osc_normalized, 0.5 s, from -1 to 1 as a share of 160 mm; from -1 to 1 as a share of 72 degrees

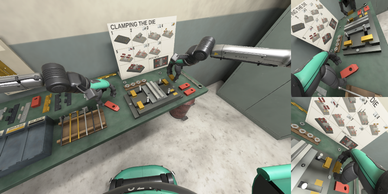R 573 -205 83, 1 0 -100, 96 27 1, 35, tips 15 21 124, 24 70 125, 6 70 125, -9 41 57, -21 40 52. L 454 143 59, 1 1 -100, -82 57 0, 53, tips 15 -13 124, 24 -81 125, 7 -81 125, -10 -40 66, -21 -40 60. Base. Camera 144 -8 426, 64 -7 -76, -9 -100 1

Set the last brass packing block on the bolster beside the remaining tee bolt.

[-0.408, 0.018, -0.090, 0.000, 0.002, 0.082, 0.59, 0.000, 0.000, 0.000, 0.000, 0.000, 0.000, 0.000, 0.000, 0.000, -0.002, 0.007, -0.003, -0.002, 0.006, -0.005, 0.000, 0.000, 0.000, 0.000, 0.000, 0.000, -0.10, 0.000, 0.000, 0.000, 0.000, 0.000, 0.000, 0.000, 0.000, 0.000, 0.000, 0.000, 0.000, 0.000, 0.000, 0.000, 0.000, 0.000, 0.000]
